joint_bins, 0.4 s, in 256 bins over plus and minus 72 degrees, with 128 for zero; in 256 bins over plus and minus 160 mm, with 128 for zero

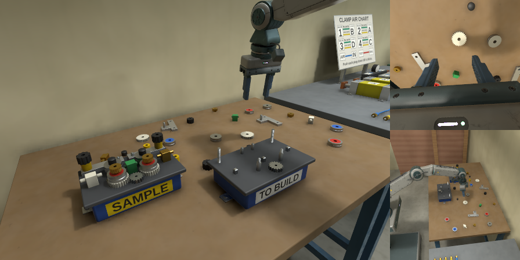R joints -21 62 -24 47 18 67 19, 771 140 158, 15 -4 -99, 25 97 0, 60. Torso joints 534. Base. Camera 269 639 359, 80 -43 -42, -49 -87 -5

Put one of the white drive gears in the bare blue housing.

129 137 128 114 128 133 133 139 128 128 128 128
